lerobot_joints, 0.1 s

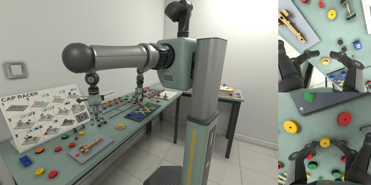R joints 92 23 -119 88 -60 4 64, 551 -131 19, 0 4 -100, -1 100 4, 41, tips 0 -31 145, 23 103 129, 0 28 146, -23 103 129. L joints 114 90 -121 126 -84 -4 -80, 344 439 112, 0 -1 -100, 90 -43 0, 24, tips 0 22 129, 23 -102 129, 0 -20 131, -23 -102 129. Torso joints 745. Base. Camera -343 751 460, 69 -67 -27, -70 -71 -1
{"right_j1.pos": 92.4, "right_j2.pos": 23.5, "right_j3.pos": -118.8, "right_j4.pos": 87.5, "right_j5.pos": -60.1, "right_j6.pos": 4.0, "right_j7.pos": 64.0, "right_grip.pos": 33, "right_thumb_x.pos": 0.0, "right_thumb_y.pos": -30.5, "right_thumb_z.pos": 144.9, "right_index_x.pos": 23.0, "right_index_y.pos": 102.5, "right_index_z.pos": 129.1, "right_middle_x.pos": 0.0, "right_middle_y.pos": 28.3, "right_middle_z.pos": 146.4, "right_ring_x.pos": -23.0, "right_ring_y.pos": 102.5, "right_ring_z.pos": 129.1, "left_j1.pos": 113.5, "left_j2.pos": 90.0, "left_j3.pos": -121.0, "left_j4.pos": 125.9, "left_j5.pos": -83.6, "left_j6.pos": -4.2, "left_j7.pos": -79.7, "left_grip.pos": 19, "left_thumb_x.pos": 0.0, "left_thumb_y.pos": 21.9, "left_thumb_z.pos": 128.7, "left_index_x.pos": 23.0, "left_index_y.pos": -102.2, "left_index_z.pos": 129.1, "left_middle_x.pos": 0.0, "left_middle_y.pos": -20.0, "left_middle_z.pos": 131.1, "left_ring_x.pos": -23.0, "left_ring_y.pos": -102.5, "left_ring_z.pos": 128.9, "t1.pos": 745.1, "forward.pos": 0.0, "left.pos": 0.0, "turn_left.pos": 0.0}

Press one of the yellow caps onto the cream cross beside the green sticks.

{"right_j1.pos": 92.1, "right_j2.pos": 23.5, "right_j3.pos": -118.9, "right_j4.pos": 87.2, "right_j5.pos": -59.6, "right_j6.pos": 4.0, "right_j7.pos": 63.6, "right_grip.pos": 33, "right_thumb_x.pos": 0.0, "right_thumb_y.pos": -30.8, "right_thumb_z.pos": 145.5, "right_index_x.pos": 23.0, "right_index_y.pos": 103.1, "right_index_z.pos": 129.5, "right_middle_x.pos": 0.0, "right_middle_y.pos": 28.6, "right_middle_z.pos": 146.5, "right_ring_x.pos": -23.0, "right_ring_y.pos": 103.1, "right_ring_z.pos": 129.5, "left_j1.pos": 113.5, "left_j2.pos": 89.7, "left_j3.pos": -121.1, "left_j4.pos": 125.7, "left_j5.pos": -83.5, "left_j6.pos": -4.1, "left_j7.pos": -79.7, "left_grip.pos": 19, "left_thumb_x.pos": 0.0, "left_thumb_y.pos": 22.0, "left_thumb_z.pos": 128.8, "left_index_x.pos": 23.0, "left_index_y.pos": -101.6, "left_index_z.pos": 129.8, "left_middle_x.pos": 0.0, "left_middle_y.pos": -20.1, "left_middle_z.pos": 131.0, "left_ring_x.pos": -23.0, "left_ring_y.pos": -102.5, "left_ring_z.pos": 128.8, "t1.pos": 744.7, "forward.pos": 0.0, "left.pos": -0.2, "turn_left.pos": 0.0}
